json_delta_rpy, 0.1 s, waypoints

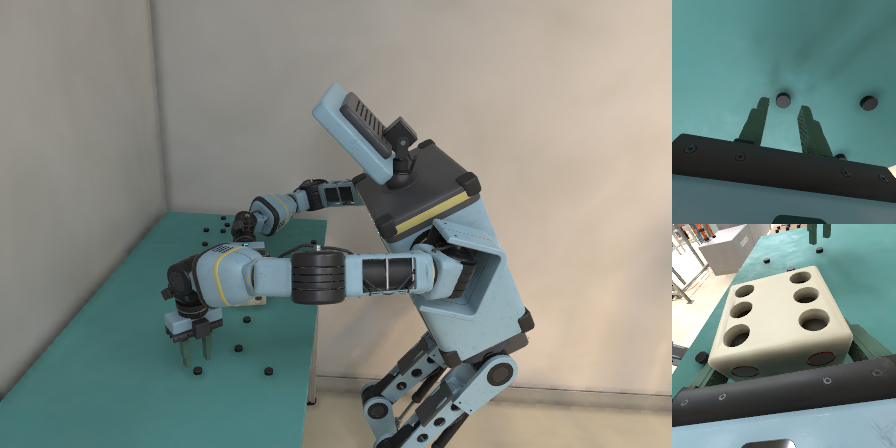R 500 -113 54, -4 93 -37, 100 5 1, 110. L 606 214 40, -1 0 -100, -87 -50 1, 36. Base. Camera 477 1219 786, -15 -91 -39, -99 14 5

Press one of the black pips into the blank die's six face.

{"right": {"position": {"x": -0.5, "y": -35.0, "z": 50.0}, "rotation": {"roll": 0.1, "pitch": 0.0, "yaw": 0.0}}, "left": {"position": {"x": 1.1, "y": 0.3, "z": -0.3}, "rotation": {"roll": 0.1, "pitch": -0.2, "yaw": 0.0}}, "base": {"forward": -0.2, "left": 0.1, "turn_left": 0.0}}
